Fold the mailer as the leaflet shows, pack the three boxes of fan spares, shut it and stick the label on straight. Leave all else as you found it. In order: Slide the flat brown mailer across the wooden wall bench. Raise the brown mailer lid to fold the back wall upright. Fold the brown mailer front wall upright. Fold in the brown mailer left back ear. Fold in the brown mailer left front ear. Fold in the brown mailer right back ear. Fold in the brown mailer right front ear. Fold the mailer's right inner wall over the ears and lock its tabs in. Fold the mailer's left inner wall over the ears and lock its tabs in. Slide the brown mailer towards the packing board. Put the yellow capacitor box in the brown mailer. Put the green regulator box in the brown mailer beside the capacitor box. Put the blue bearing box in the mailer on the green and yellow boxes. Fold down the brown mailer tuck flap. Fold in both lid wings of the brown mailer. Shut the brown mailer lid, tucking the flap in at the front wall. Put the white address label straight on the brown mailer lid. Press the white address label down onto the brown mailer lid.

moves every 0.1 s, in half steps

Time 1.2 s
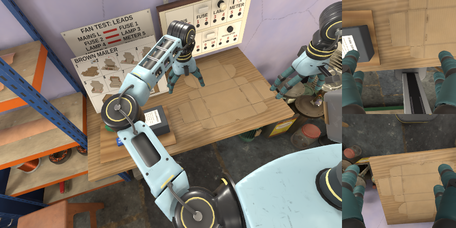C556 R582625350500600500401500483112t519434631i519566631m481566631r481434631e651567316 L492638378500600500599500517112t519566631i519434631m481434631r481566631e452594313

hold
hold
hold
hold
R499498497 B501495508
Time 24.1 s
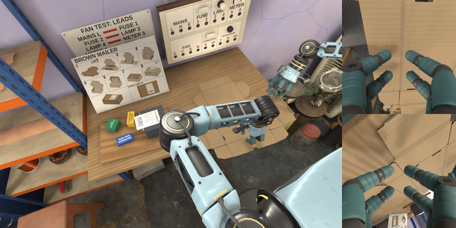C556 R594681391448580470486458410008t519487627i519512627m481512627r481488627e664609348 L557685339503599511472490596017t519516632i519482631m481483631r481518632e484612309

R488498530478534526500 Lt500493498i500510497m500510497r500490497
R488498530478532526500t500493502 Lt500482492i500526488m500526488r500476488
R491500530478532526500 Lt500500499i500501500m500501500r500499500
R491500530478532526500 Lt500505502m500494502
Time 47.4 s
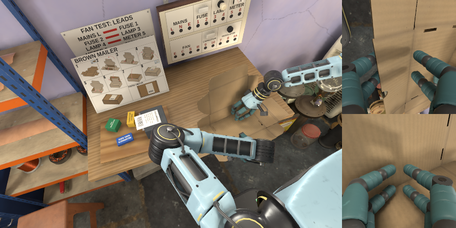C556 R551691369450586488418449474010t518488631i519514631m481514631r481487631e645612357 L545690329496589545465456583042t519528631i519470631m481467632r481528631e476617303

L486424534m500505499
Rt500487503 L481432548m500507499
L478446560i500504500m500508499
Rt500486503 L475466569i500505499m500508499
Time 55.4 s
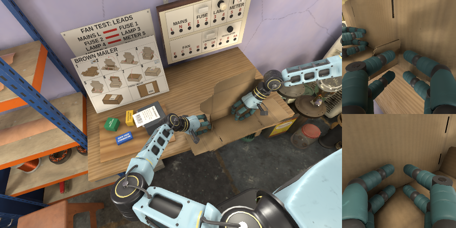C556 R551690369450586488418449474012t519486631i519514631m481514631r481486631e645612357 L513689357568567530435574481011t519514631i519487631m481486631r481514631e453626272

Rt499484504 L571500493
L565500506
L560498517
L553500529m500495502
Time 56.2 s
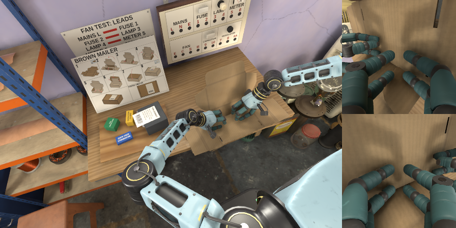C556 R551691369450586488418449475012t519486631i519514631m481514631r481486631e645612357 L529689361568567529436574481011t519514631i519486631m481485632r481514631e458627281

L496500495m500501499
L475500465
L447502435
L415502436
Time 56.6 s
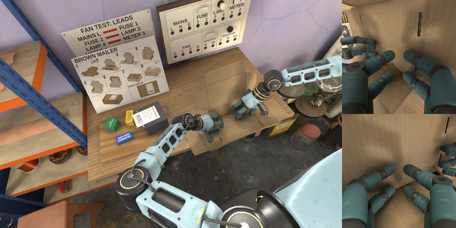C556 R551691369450586487418449475012t519486631i519514631m481514631r481486631e645612357 L525689357568567530436574481011t519514631i519486631m481486631r481514631e455627276

L401500458
L424498482
hold
L487500499
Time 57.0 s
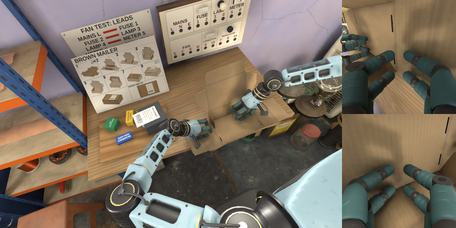C556 R551691369450586488418449475012t519486631i519514631m481514631r481486631e645612357 L511689351568567530436574481011t519514631i519486631m481486631r481514631e451626267

hold
Rt500484503
hold
hold
L502502501
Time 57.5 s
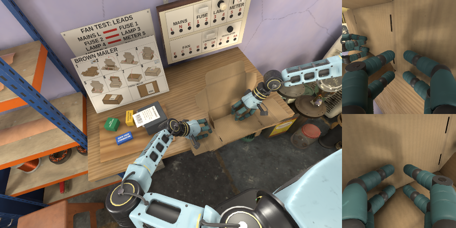C556 R551691369450586488418449475012t519486631i519514631m481514631r481486631e645612357 L511689351568567529436574481011t519514631i519486631m481486631r481514631e451626267

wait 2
L502500501
hold
Rt499484504
hold
L491500480498500499500
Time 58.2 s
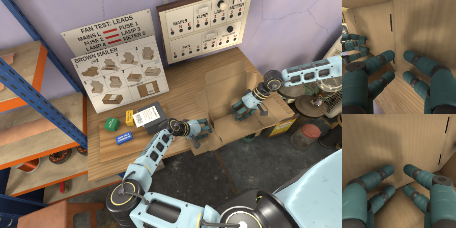C556 R551691369450586488418449475012t519486631i519514631m481514631r481486631e645612357 L511689352568567529436574481011t519514631i519486631m481486631r481514631e451626267

L475498443497500498500
L464498408492500497500
L466498390490500496500
Rt500484505 L482498387
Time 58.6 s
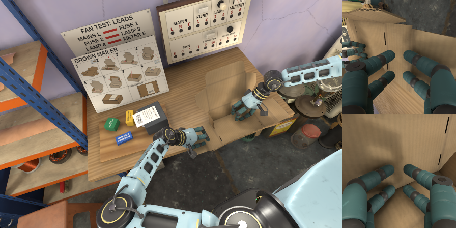C556 R551691369450586488418449475012t518486631i519514631m481514631r481486631e645612357 L506689339569567528437574478011t519514631i519486631m481486631r481514631e448623256

L507500386495502497500
L528500385
L541500384
L550500418
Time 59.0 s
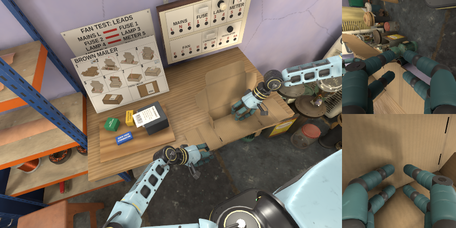C556 R551690369450586488418449474012t519486632i519514631m481514631r481486631e645612357 L509689319570567526437574477011t519514631i519486631m481486631r481514631e446618240

L559502474
L547504530e498514548
Rt500484503 L517502566e500520567
L494502579e502516568
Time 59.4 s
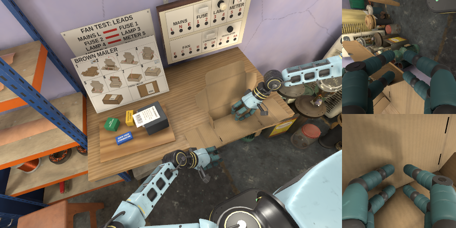C556 R551690369450586488418449474012t519486632i519514631m481514631r481486631e645612357 L517689319570567525437575477011t519514631i519486631m481486631r481514631e446620244

L492500583
L507500583
L525498580
L539498572
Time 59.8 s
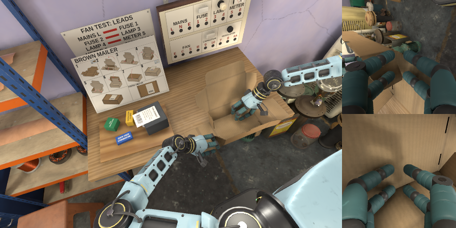C556 R551690369450586488418449474012t519486631i519514631m481514631r481486631e645612357 L517689332571566525438575478011t519514631i519486631m481486631r481514631e448623257

L550500563m500500501
L556500550
L558498535m500499501
L563500521i500495502
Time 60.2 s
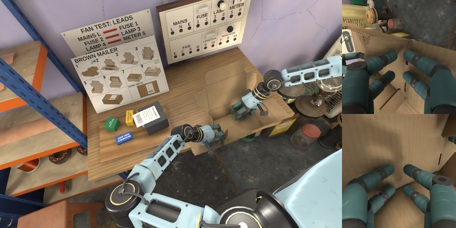C556 R551691369450586488418449474012t519486631i519514631m481514631r481486631e645612357 L525689343570566525438575477008t519514631i519490630m481486631r481514631e451626268

Rt499485504 L561500508i500495502
L549500501i500495502
hold
L511500498i500499500
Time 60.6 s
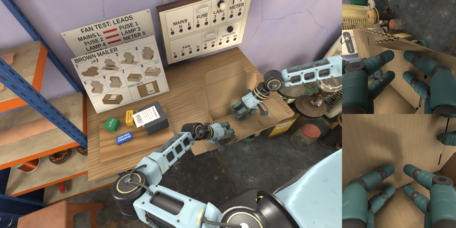C556 R551691369450586488418449475012t518486631i519514631m481514631r481486631e645612357 L535689344570567525437575477013t519514631i519485632m481486631r481514631e453626273

L503500499
L483500504i500502499
L451500509
L436482504
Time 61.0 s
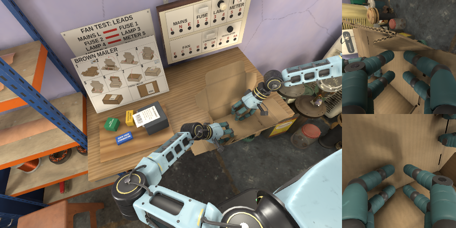C556 R551691369450586488418449475012t518486631i519514631m481514631r481486631e645612357 L532689345570567525437575477012t519514631i519485631m481486631r481514631e453626272

Rt499484504 L449452491
L471424482
L485410476
L491422480
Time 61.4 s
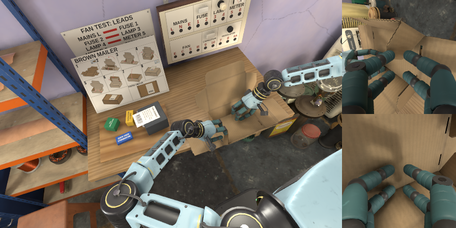C556 R551691369450586488418449475012t518486631i519514631m481514631r481486631e645612357 L525678343570567526437575477011t519514631i519486631m481486631r481514631e449621265

L496452488
Rt500483503
hold
L500500500
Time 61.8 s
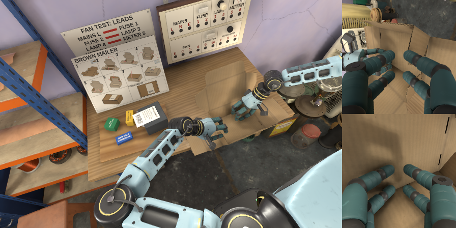C556 R551691369450586488418449475012t518486631i519514631m481514631r481486631e645612357 L524672341570567526437575477011t519514631i519486631m481486631r481514631e448618263

hold
Rt500484504
hold
R510506495505498492500 L512498510496500510500
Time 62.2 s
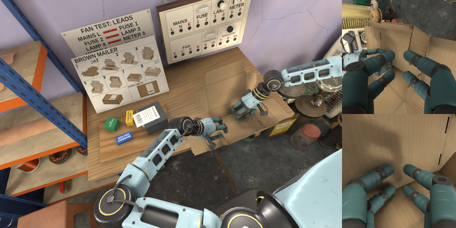C556 R551691369450586488418449475012t519486630i519514631m481514631r481486631e645612357 L524672341570567526437575477011t519514631i519486631m481486631r481514631e448618263

R524494492508494479500 L528496527493500526500
R540484493512492470500t500484504 L541494543490500538500
R554476494510492469500t500486504 L548494547490498546500
R573478504505492484500t500492502 L550496548489498547500
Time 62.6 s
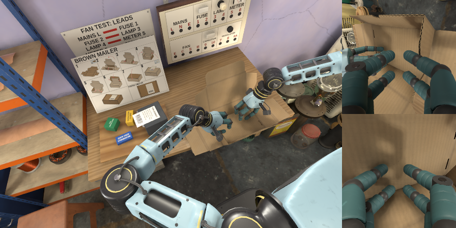C556 R556689368463593491413462469025t518473634i519514631m481514631r481486631e645608358 L530672347557579521425561474011t519514631i519486631m481486631r481514631e452614276

R594482513494494506500t500502500 L549502546488498549500
R611490523487496525500t500512497 L546520539488498549500e581458611
R617496532483498534500t500514497 L543546530486498548500
R612504543482500539500t500511497 L535568520486498544500
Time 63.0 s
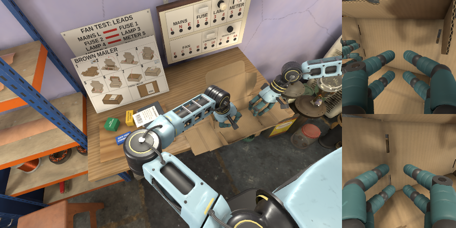C556 R573686372456588485417453469018t518481633i519514631m481514631r481486631e662609349 L537676355532594514411534469011t519514631i519486631m481486631r481514631e465607295

R599508554482500539500 L527582513489498540500
R584512566485500538500 L518576505491498530500
R570510573488500537500 L509560501
R540508582494500532500 L502544497498500506500
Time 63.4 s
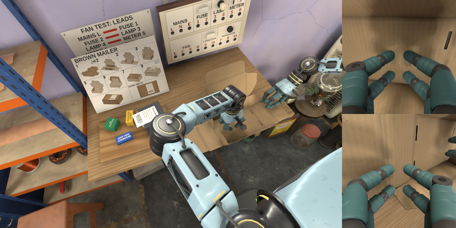C556 R589688383437574476431432475012t518486631i519514631m481514631r481486631e669614343 L541689356513599508407515466011t519514631i519486631m481486631r481514631e478610305

R506504591500500522500 L499536497
R476502601506500513500 L498526496
R457502608508500505500e401524558 L499520497
R458502587508500503500
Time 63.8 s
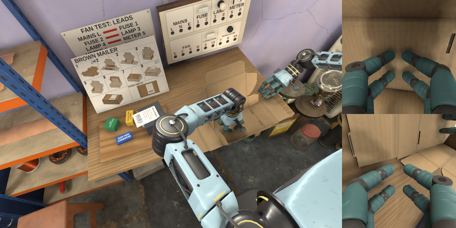C556 R588688400429566476439425474012t518486631i519514631m481514631r481486631e657619351 L540692356512599508407514467008t519511629i519486631m481486631r481513630e479611306

R472500551 Lt500504502
Lr500502502
Lt499506503
Lr500503502
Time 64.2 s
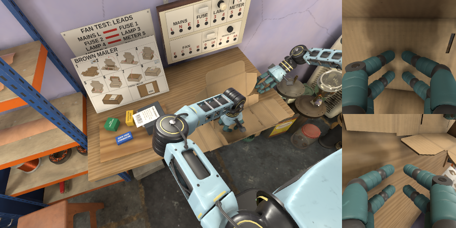C556 R584688406429567478439426473012t518486631i519514631m481514631r481486631e651620354 L540692356511599507407513467008t519511629i519486631m481486631r481513630e479611306

Lt499506504
R499500502 Lt499507504r500503502
R495500497
R475502479 Lt499508504
R461504461
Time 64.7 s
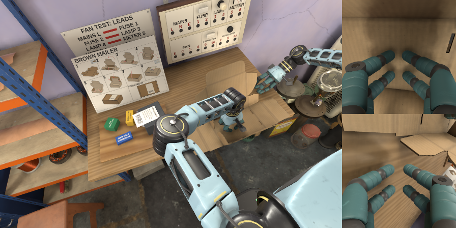C556 R583688405429567478439426473012t518486631i519514631m481514631r481486631e651620354 L541692356511599507407513467009t519512630i519486631m481486631r481514631e479611306

R473502442 Lt499508503r500503501
R496500431 Lt499509503
R510500425
R507500422
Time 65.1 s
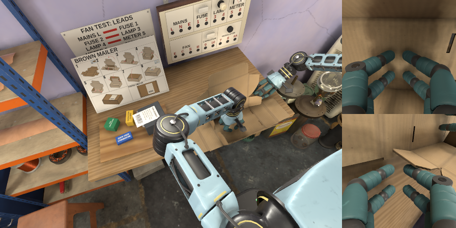C556 R580689396429567479438426473012t518486631i519514631m481514631r481486631e659618350 L541692356512599507407513467010t519512631i519486631m481486631r481514631e479611306

R492500424 L499520497t499509503
R477500428 Lt499509503
R466500438
R461500446 Lt499510504
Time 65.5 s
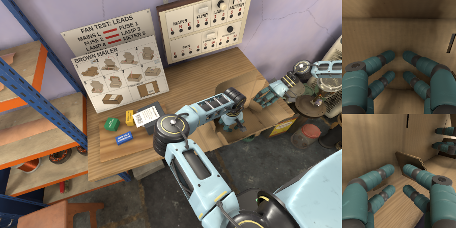C556 R579689383429567479438426473011t518486631i519513631m481514631r481486631e665617346 L541692356512599507407513467010t519513630i519486631m481486631r481514631e479611306

R455500455i500501500
R453498463 Lt499511504
R449498472
R445500482m500506503
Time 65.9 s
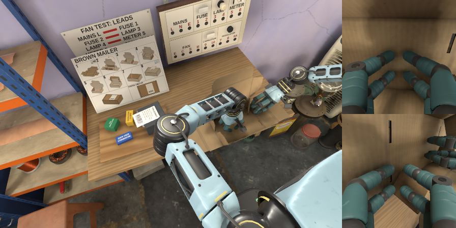C556 R571689375429567479439426473012t518486631i519514631m481509629r481486631e664617347 L541692356512599507407513467010t518513631i519486631m481486631r481515631e479611306

R444500491m500507503
R451500495m500506502 Lt499511504
R468500498 Lr500502501
Rm500500499 Lt500512504
